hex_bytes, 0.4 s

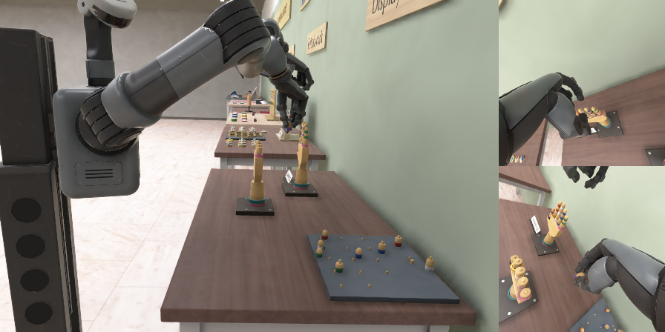R 123 120 1087, -1 100 1, 79 0 61, 6, tips 17 35 123, 24 58 125, 6 59 124, -13 42 56. L 162 33 1273, 0 100 0, -95 0 -32, 14, tips 17 -25 107, 26 -68 110, 6 -44 75, -13 -40 67. Base. Camera 1156, 1 23 97, 100 -3 0

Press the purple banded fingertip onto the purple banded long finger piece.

C7A83179A7EE8008B7FFF800800800800800800800800800800800800800800800800800800DA5800800800800800800800800800800800800800800800
